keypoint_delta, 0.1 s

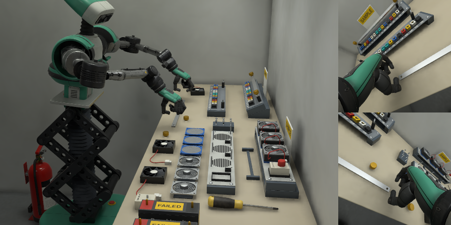R 16 596 1787, 1 100 1, 99 -1 -14, 16, tips 17 24 106, 17 67 108, 6 44 74, -9 40 66, -21 39 59. L 74 596 2182, 1 100 0, -99 1 14, 17, tips 17 -25 106, 17 -70 108, 6 -44 75, -10 -40 66, -21 -39 60. Base. Camera 1509, 0 31 95, 100 1 0

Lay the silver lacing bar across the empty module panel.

R501504500495501501504501499t500500500i499502500m500501501r500500501l500500500 L500504500496501501505501499t500500500i500500500m500500500r500500500l500500499 B500500500
